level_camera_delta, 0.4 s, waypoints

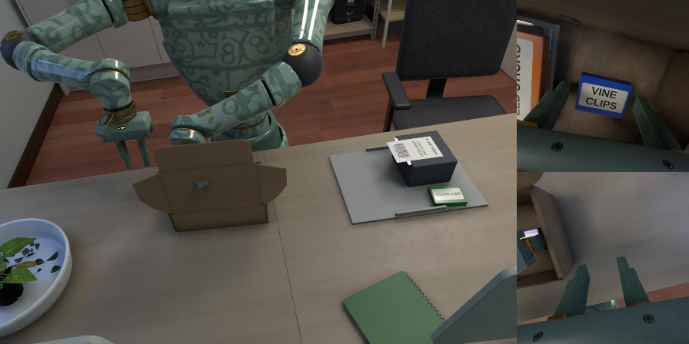R -349 624 676, 1 99 -17, -100 0 -6, 34. L -198 735 635, 0 100 -8, -100 0 -5, 77. Base. Camera 1510, -6 71 70, 100 8 0

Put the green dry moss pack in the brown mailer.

R500500500 L511416502500500500500 B500500500
